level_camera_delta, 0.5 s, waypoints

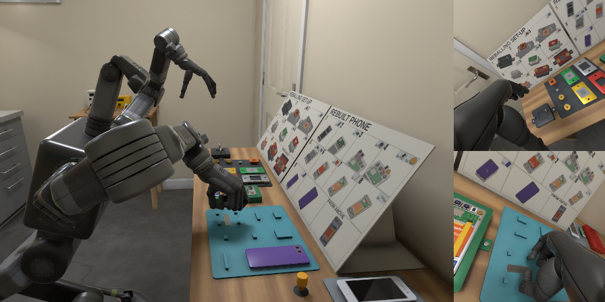R 4 388 674, 2 100 -1, 97 -2 -22, 8, tips 17 29 106, 18 62 107, 7 43 74, -10 40 66, -21 39 59. L -111 148 1127, 0 100 0, -99 0 -12, 96, tips 15 12 123, 21 -106 124, 4 -106 125, -13 -107 122, -28 -104 102. Base. Camera 419, 0 31 95, 100 0 0

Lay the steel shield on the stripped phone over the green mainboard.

R500517497500456499499t500502500i500502501m500500499r501500500l500500500 L500500499 B500500500
